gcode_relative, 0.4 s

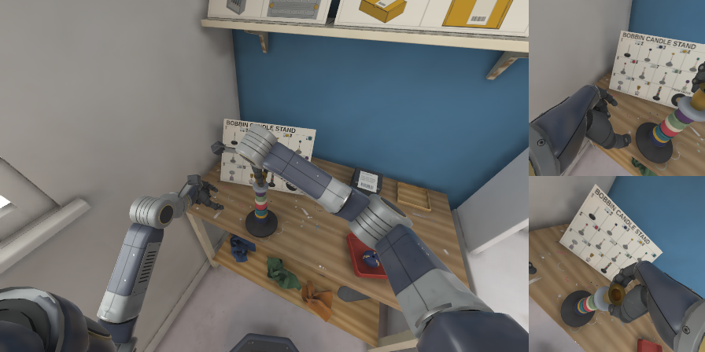R 555 60 263, 0 -1 -100, 100 -8 0, 26, tips 10 21 124, 25 63 125, 6 62 124, -10 43 56, -22 42 51. L 511 205 196, 30 -56 -77, -88 -48 0, 43, tips 16 -7 125, 15 -87 126, 6 -44 74, -10 -40 66, -21 -38 59. Base. Camera 115 8 706, 71 7 -70, 10 -100 0

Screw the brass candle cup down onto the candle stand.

T1 G91 G1 X-0.1 Y-0.4 Z0.0 A0.0 B-0.2 C-4.3 S8.6
T1 M100 (thumb) 1.8 0.0 0.0
T2 G91 G1 X-0.2 Y-0.4 Z0.2 A0.0 B0.0 C0.0 S43.4
